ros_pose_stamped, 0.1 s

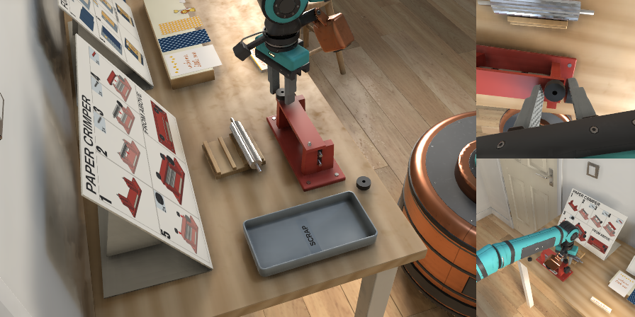R 685 -153 102, 0 0 -100, 22 -97 0, 37. Camera 1067 576 765, -24 -65 -72, -91 42 -7
pose: {position: {x: 0.6846, y: -0.1533, z: 0.1022}, orientation: {x: -0.994, y: -0.112, z: 0.000, w: 0.001}}
gripper: {position: 0.0366}

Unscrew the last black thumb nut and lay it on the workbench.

pose: {position: {x: 0.6850, y: -0.1524, z: 0.1019}, orientation: {x: -0.994, y: -0.112, z: -0.001, w: -0.003}}
gripper: {position: 0.0156}
